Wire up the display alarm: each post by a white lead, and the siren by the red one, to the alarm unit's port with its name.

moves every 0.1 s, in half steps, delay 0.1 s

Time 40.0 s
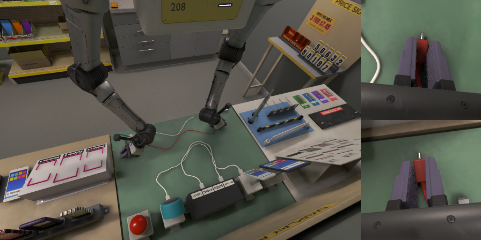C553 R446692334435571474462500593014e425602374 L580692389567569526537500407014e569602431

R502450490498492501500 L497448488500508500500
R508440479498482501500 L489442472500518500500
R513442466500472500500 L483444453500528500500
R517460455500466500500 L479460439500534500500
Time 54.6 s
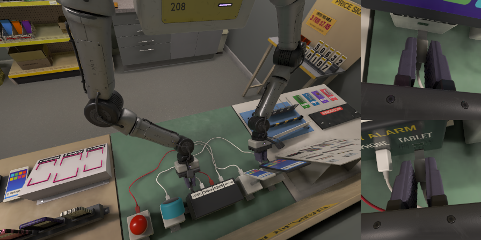C553 R526683298523570432405500467014e448606338 L615684329522571434405500468014e625590411

R501502497 L501500497
R503502492 L504500494
R505500487 L505500487
R505500482 L507500481
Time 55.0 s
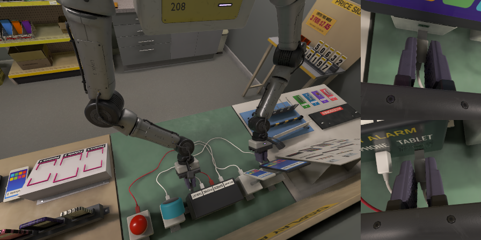C553 R527684297523570432405500467014e448606338 L616684328523571434405500468014e625590411

R506500484 L506500484
R505498487 L504498489
hold
hold
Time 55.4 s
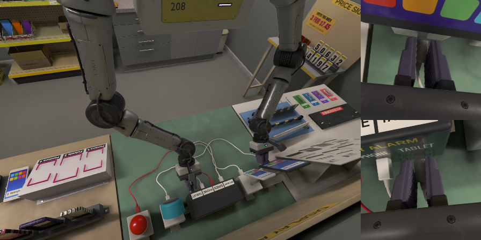C553 R527684296523570433405500467014e449606337 L616684326522572434405500468014e625590409

hold
hold
R504498489 L506498489
R504498485 L508498483
R507498477 L510498473
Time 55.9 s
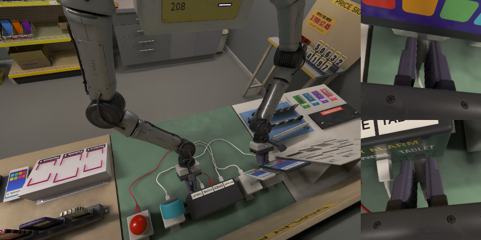C553 R527684295523570433405500467014e450606336 L616684326522572434405500468014e625590408

R509498472 L513498466
R512498468 L514498463
R511498466 L514498463
R511498466 L513498466
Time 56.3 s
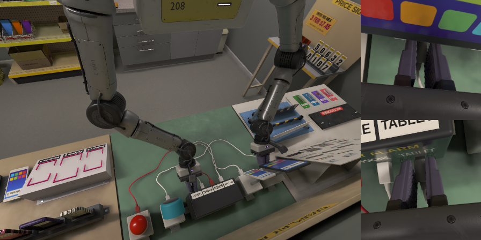C553 R528684294523570433405500468014e451605335 L617684324522572435405500468014e625590406

hold
hold
hold
R506498480 L510498478
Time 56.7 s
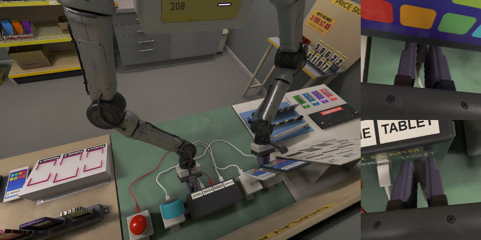C553 R528684294523570433405500467014e451605335 L617684324522572435405500468014e625590406

R503498488 L507498486
R502498495 L502498495
R499498503 L499498503
L500498504
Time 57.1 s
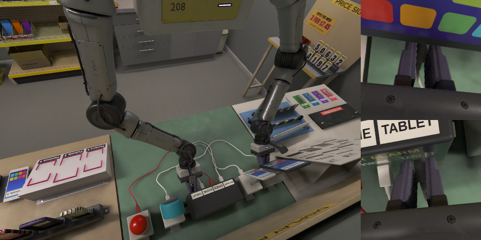C553 R528684294523570433405500467014e450606336 L617684324522572434405500468014e625590407

hold
hold
hold
R498500501500500500511 L499498503500498500511
R500500500 L501498502
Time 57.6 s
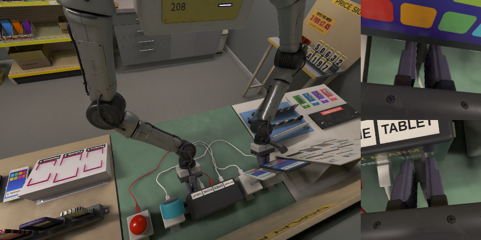C553 R528684294523570433406500467014e450606336 L617684324522572434405500468014e625591407

hold
R500498500
R499494503 L498494505
R495486509 L495486509
